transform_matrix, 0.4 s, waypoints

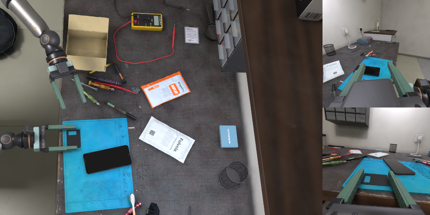R 602 -158 17, 100 7 -5, 7 -100 0, 67. L 605 -92 185, 36 -91 -20, -92 -38 10, 61. Camera 652 -666 1574, 16 37 -91, 99 -5 16
right matrix: 0.045 0.066 0.997 0.602 0.003 -0.998 0.066 -0.158 0.999 0.000 -0.045 0.017; gripper: 0.067
left matrix: 0.169 -0.918 0.358 0.605 -0.150 -0.383 -0.912 -0.092 0.974 0.100 -0.202 0.185; gripper: 0.061

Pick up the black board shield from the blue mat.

right matrix: 0.054 0.066 0.996 0.616 0.003 -0.998 0.066 -0.158 0.999 0.000 -0.054 0.015; gripper: 0.076
